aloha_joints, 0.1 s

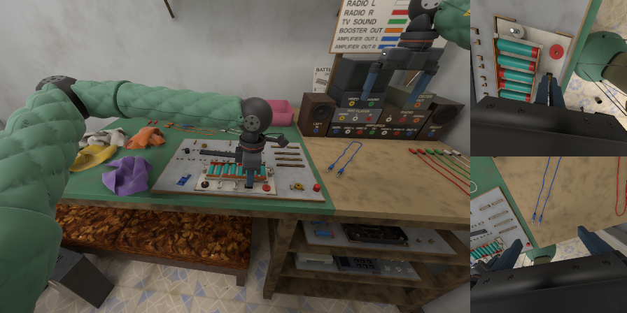R joints 100 52 -70 102 -78 115 -126, 727 -307 1087, 0 0 -100, 0 -100 0, 110. L joints 102 39 -93 130 99 -87 8, 543 54 865, 0 0 -100, -99 -13 0, 5. Torso joints 456. Base. Camera 148 17 1232, 80 17 -57, 21 -98 0
[1.784, 0.682, -1.630, 2.277, 1.733, -1.523, 0.143, 0.05, 1.744, 0.904, -1.224, 1.779, -1.355, 2.012, -2.201, 1.00, 0.456, 0.000, 0.000, 0.000]

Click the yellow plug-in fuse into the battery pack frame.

[1.777, 0.682, -1.634, 2.278, 1.725, -1.520, 0.144, 0.00, 1.744, 0.904, -1.224, 1.778, -1.355, 2.012, -2.201, 1.00, 0.455, 0.000, 0.000, 0.000]
